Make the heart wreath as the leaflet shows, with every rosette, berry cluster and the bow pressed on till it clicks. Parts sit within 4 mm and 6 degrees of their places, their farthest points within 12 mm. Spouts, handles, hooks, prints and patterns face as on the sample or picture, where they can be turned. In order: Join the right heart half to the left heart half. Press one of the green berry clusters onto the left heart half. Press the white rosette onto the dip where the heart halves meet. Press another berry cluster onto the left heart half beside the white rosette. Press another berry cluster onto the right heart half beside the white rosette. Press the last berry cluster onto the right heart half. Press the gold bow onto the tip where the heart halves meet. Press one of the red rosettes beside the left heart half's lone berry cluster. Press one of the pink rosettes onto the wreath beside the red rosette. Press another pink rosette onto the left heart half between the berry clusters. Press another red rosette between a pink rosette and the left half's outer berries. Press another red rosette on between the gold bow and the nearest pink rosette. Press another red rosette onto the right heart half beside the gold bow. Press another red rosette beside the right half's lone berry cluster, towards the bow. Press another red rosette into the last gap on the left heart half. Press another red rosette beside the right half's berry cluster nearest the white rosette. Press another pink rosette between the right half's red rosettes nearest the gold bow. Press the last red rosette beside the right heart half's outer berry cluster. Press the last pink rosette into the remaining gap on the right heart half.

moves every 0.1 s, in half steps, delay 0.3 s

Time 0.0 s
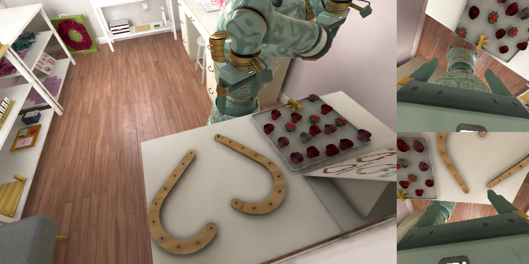C550 R523595351501600500417500444110e580570385 L612596427500600499417500445110e671538469

hold
B500498499
B500491495
R498500500 L498498500 B500483490
B499474485
B499466481
B499460478
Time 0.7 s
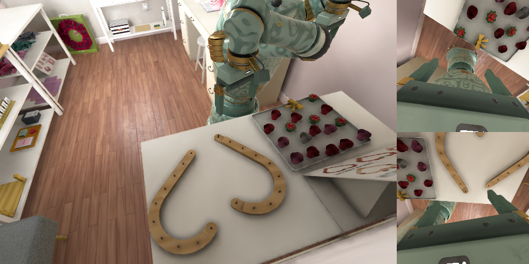C550 R520594350500600499416500445110e578570384 L610596425500600499416499446110e670538467

B499454474
B499448470
B498443468
B498440466
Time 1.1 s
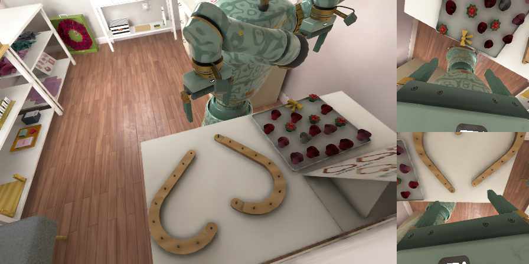C550 R497594344500600500413500451110e560570375 L592596413500600499413500451110e657538453

B498438465
B497437465
B497438465
B498439465
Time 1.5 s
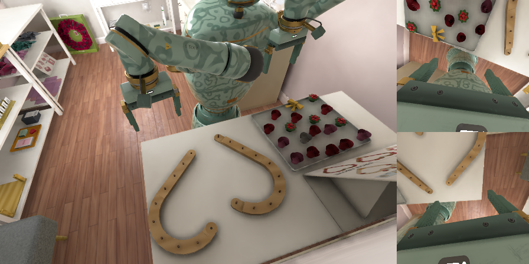C550 R461594337500600500409500460110e528570362 L562596397500600499408500460110e631538431

L500500502 B498442467
B498446469
B499451472
B499456476
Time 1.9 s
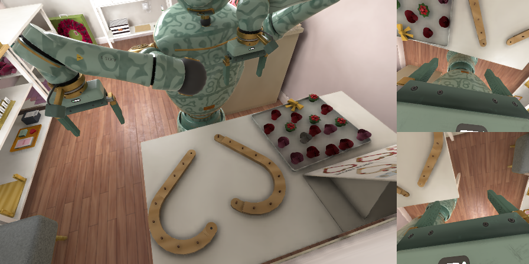C550 R421595334500600500405500470110e490569351 L528596382500600499405500470110e600538408

B499463479
B499471483
B500479488
B500487493
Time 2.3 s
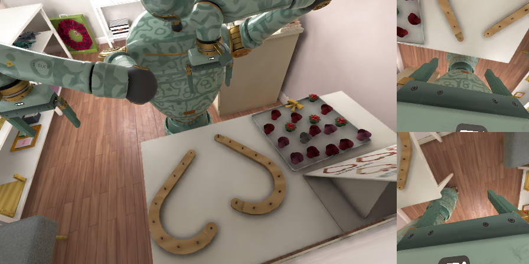C550 R391595335501600500403500478110e459569346 L501596374500600499402500478110e574538393

hold
hold
R501500504 L502500501500500500460
R491512506501504498500 L500500498500500500460
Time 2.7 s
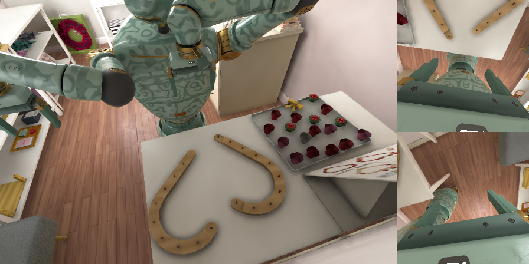C550 R379595336501600500402500481110e445569344 L490596371500600499402500481110e562538387

R483526513504508493500 L499502496500500500460
R473544523510514489500 L502506491500500500484
R465562535511518487500 L503510487
R460574545513522485500 L503514479500502500500
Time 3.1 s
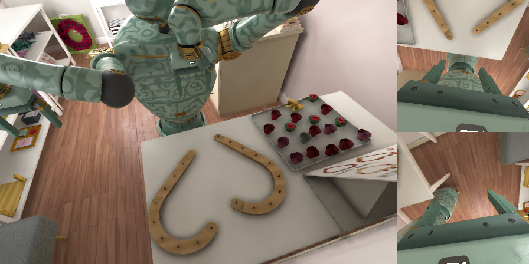C550 R378597337502600500402502483110e445570344 L491597371500600499402500481070e562538387

R459576551513526485500 L504518474
R463574557513528486500 L505522470500502500500
R465572560511528487500 L505526464500502500500
R467570566512530489500 L508528457500502500500
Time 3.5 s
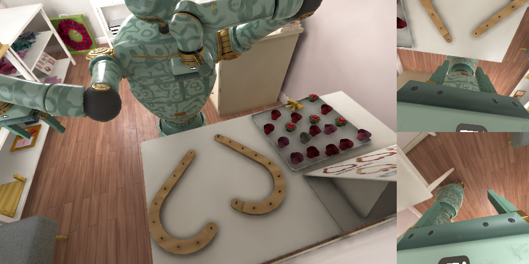C550 R371611345514599508401514498110e435576338 L492599367500600500402500482062e562540385

R468568570510530491500 L507530453500504500500
R471566573509530494500 L509534452
R473564575509532496500e432556498 L509534452498502499500
R474560579510532500500e433552504 L508530457498502500500
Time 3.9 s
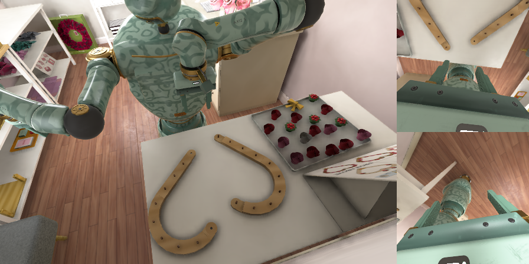C550 R363627359526596512405523522110e420587333 L493605358500600500401500483062e562545380

R473556583509532504500 L505526464500502500500
R474552585508532506500 L504522468500502500500
R472550585508532508500 L503518472
R470548588509530512500 L505514478500502500500
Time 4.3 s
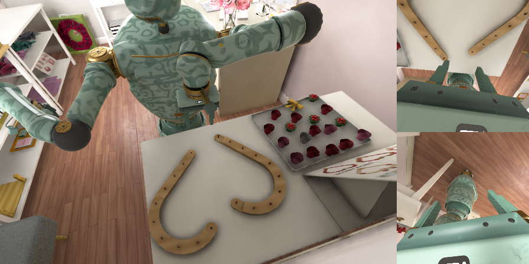C550 R358641375531594511414523546110e404599332 L495613348499600500401499485062e562552375

R468544588508528517500 L504510483
R467540591509526520500 L501506489
R463538592510522524500 L501504496
R459536593509518527500e458566556
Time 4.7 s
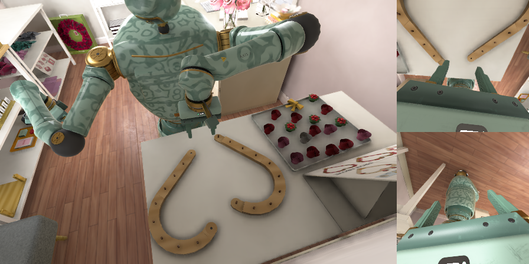C550 R352653394527596510426514566110e389615338 L495616342500600501401500487062e561556372

R459536593509516527500e462560561
R459538593508514525500
R461540592506510525500
R469542592504506524500
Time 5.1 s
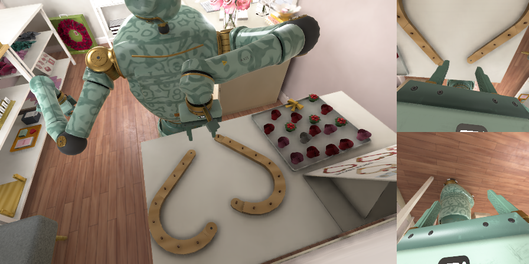C550 R343661415511598513437497578110e378630350 L496617340500600501401500487062e561557371

R479544590502504518500
R493544586501506512500
R503540578498506509500
R509530560498504507500
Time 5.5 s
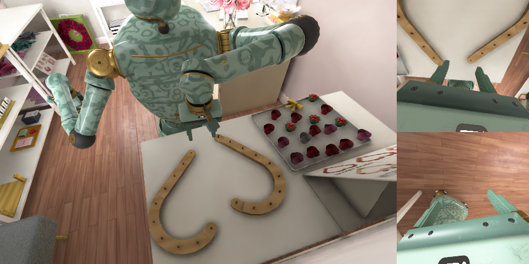C550 R336670435495598517445483582110e372645367 L496617340500600501401500487062e561557371

R510518539499504502500
R507510519
R503504505500500500500
hold
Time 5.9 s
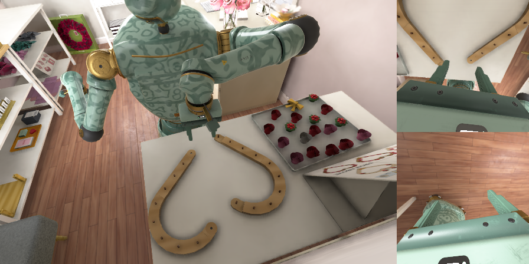C550 R336677450489598516449481584110e372654382 L496617340500600501401500487062e561557371

hold
hold
hold
L498498500
hold
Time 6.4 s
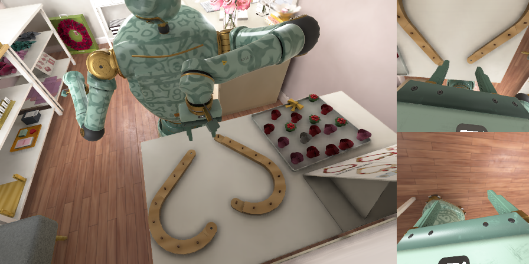C550 R337678451489598516450481584110e372655384 L496617340500600501401500487062e561557371

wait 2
B500499499
B499498498
B498499499
hold
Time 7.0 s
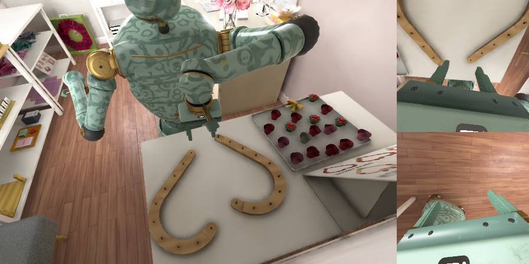C550 R337678451490598516450481584110e372655384 L495617340500600501401500487062e561557371

hold
hold
hold
hold
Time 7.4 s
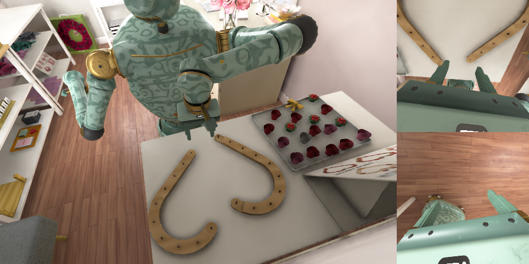C550 R336678452490598516450481585110e371655385 L495617341500600501401500487062e560557371

hold
L492506492500506500500
L479514482500512500500
L461526466500522500500
L445538452498532500500
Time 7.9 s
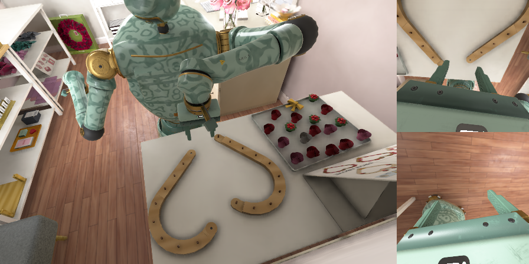C550 R336678452490598516450481584110e371655385 L495617341500600501401500487062e560557371

L434548442498540500500
L431550437498542500500
L428552433498544500500
L426552436498544500500
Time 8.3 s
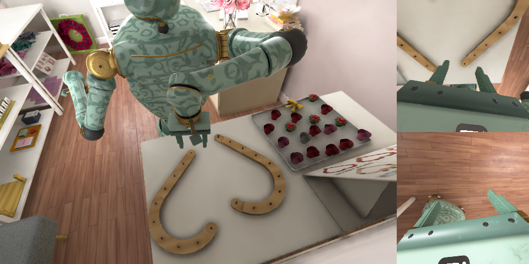C550 R336678452490598516450481585110e371655385 L488622335500600501400500500062e552563365

L434546442498540500500
L444538450496534501500
L460526465496522501500
L476516479498512500500
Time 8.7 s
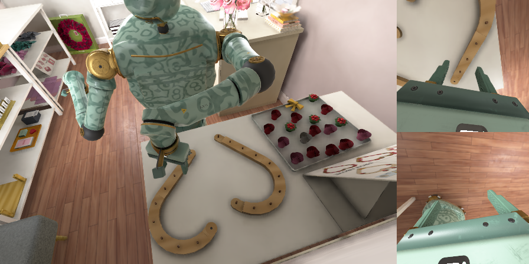C550 R336678452490598516450481584110e371655385 L471634320500600501407500536062e533577357

L489506490
hold
hold
hold
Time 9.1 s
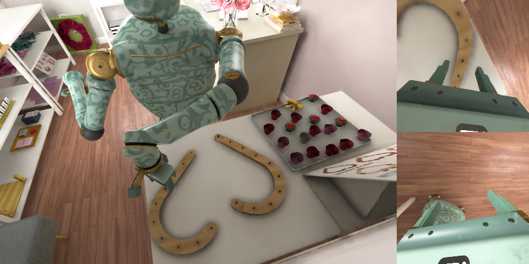C550 R336678452490598516450481584110e371655385 L462641312500600501414500552062e519585356

hold
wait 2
L502498501
hold
hold
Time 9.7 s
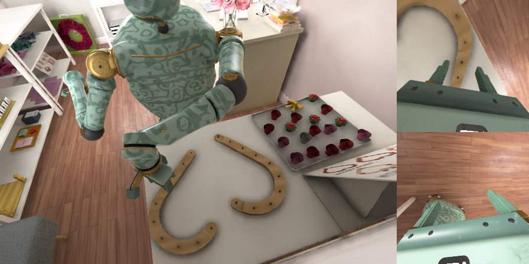C550 R336678452490598516450481584110e371655385 L461641311500600500415500552062e518585356

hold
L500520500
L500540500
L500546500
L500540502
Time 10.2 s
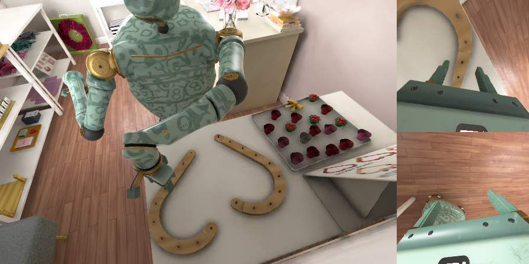C550 R336678452490598516450481584110e371655385 L461641311500600500415500552062e519585356

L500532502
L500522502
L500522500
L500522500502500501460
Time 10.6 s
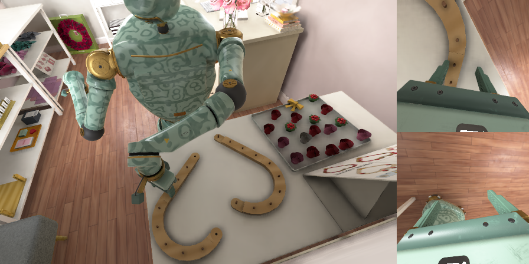C550 R336678452490598516450481584110e371655385 L462649311500600500415500552062e518590356

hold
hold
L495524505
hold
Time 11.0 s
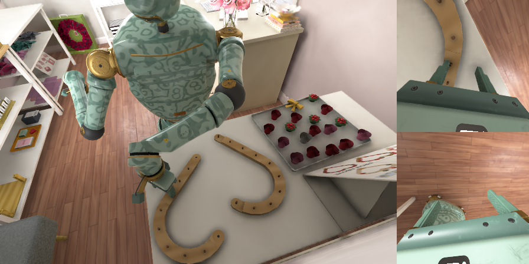C550 R336678452490598516450481585110e372655385 L462651311502600498414502552047e518591356

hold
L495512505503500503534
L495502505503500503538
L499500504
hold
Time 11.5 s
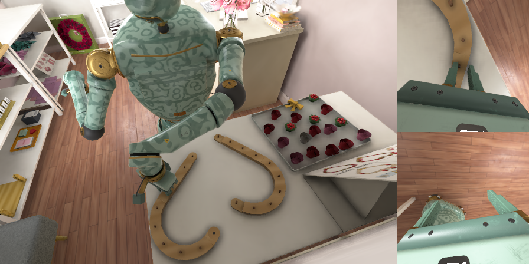C550 R336678452490598516450481585110e372655385 L462651310502600498414502552024e518591356

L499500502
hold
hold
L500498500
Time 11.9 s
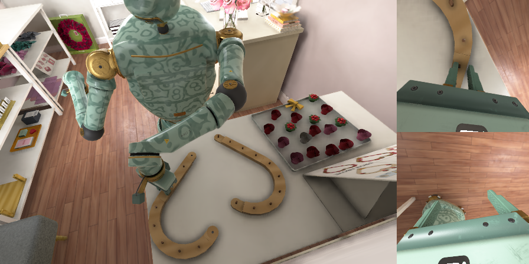C550 R336678452490598516450481585110e371655385 L462650311501600499414501552022e519591356

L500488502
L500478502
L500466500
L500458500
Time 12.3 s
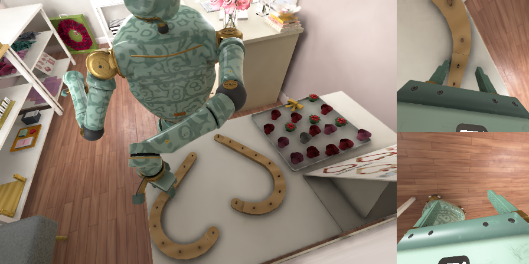C550 R336678452490598516450481585110e371655384 L461651311500600499414500552062e519591356

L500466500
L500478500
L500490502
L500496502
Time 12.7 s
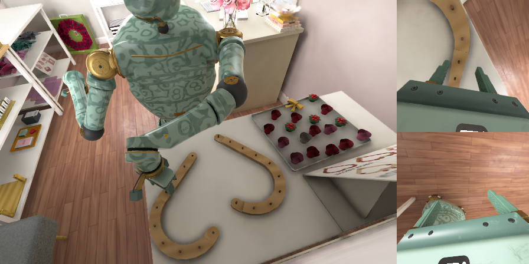C550 R336678452490598516450481584110e371655385 L462644311500600499414500552062e519587356

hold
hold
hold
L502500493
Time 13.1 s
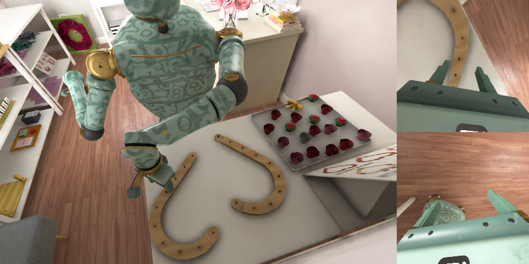C550 R336678452490598516450481584110e371655385 L462641311500600499414500552062e519585356

L505500488
L505498488
L505498488500502502500
hold
L501500498500500500500
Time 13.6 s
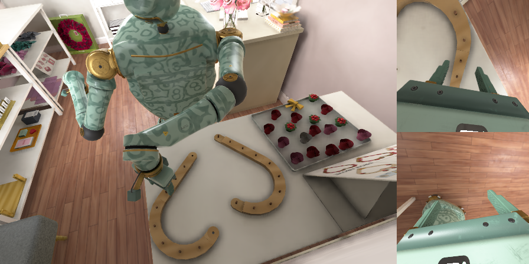C550 R336678452490598516450481584110e371655385 L462641309500600500414500552062e518586356

hold
hold
hold
L499520502
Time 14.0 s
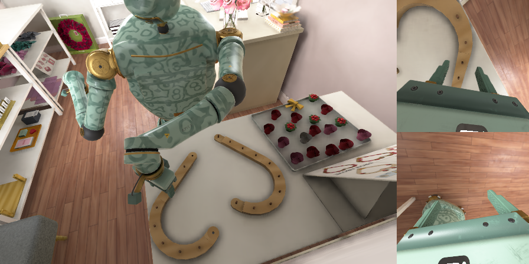C550 R336678452490598516450481584110e371655385 L463641308500600500415500552062e518586356

L498540500
L500546500
L500540502
L500532502
L500522500
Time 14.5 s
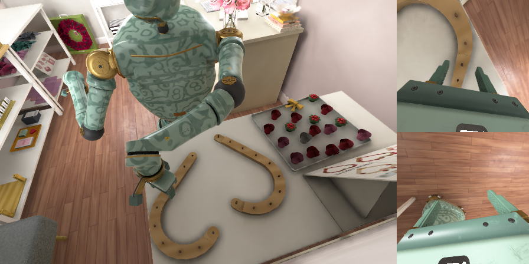C550 R336678452490598516450481584110e371655385 L462645308500600500415500552062e517589356

L500512500
L500506502
hold
hold
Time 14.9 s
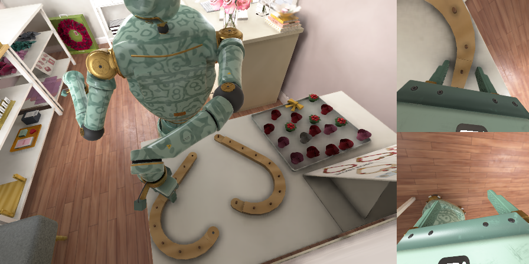C550 R336678452490598516450481584110e371655385 L463652308500600500415500552062e517593356

L500498500500498500460
hold
hold
hold
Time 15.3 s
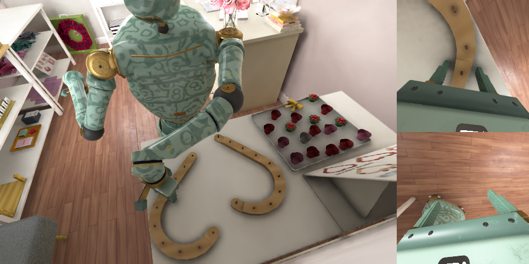C550 R336678452490598516450481584110e371655385 L463654308500600500415500552062e517594356

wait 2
L500492502
L500484502
L502468501
L505458505500502498500
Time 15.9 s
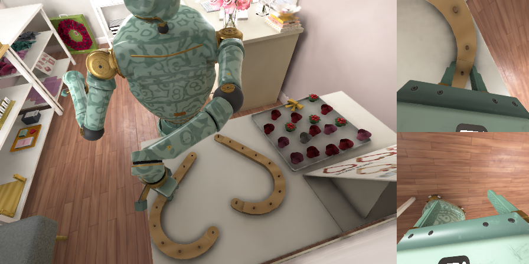C550 R336678452490598516450481584110e371655385 L462654308500600500414500552034e517594356

L517462520500504500500
L532476537500504500500
L542488545502506500500
L543496549502506500500
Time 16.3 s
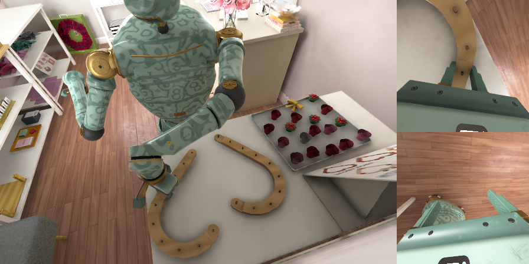C550 R336678452490598516450481584110e371655385 L463648308500600500415500552034e518590356

L544498551502506500500
L545500551502506500500e564486511
L545500549502506500500
L540498546
